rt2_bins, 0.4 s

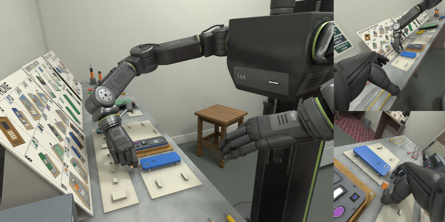R 525 -83 4, -16 3 -99, 1 100 3, 20, tips 14 17 91, 14 62 92, 5 37 62, -8 34 55, -18 33 50. L 389 200 136, -9 -41 -91, -76 62 -21, 81, tips 13 10 103, 18 -89 104, 3 -90 105, -11 -90 102, -24 -88 86. Base. Camera 704 434 353, -47 -81 -34, -86 51 -3

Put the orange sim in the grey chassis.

0 128 128 122 128 128 128 194 128 128 128 128 128 128 128 128 128 128 128 128 128 128 128 128 128 128 128 128 128 0 128 128 128 128 128 128 128 128 128 128 128 128 128 128 128 128 128 128
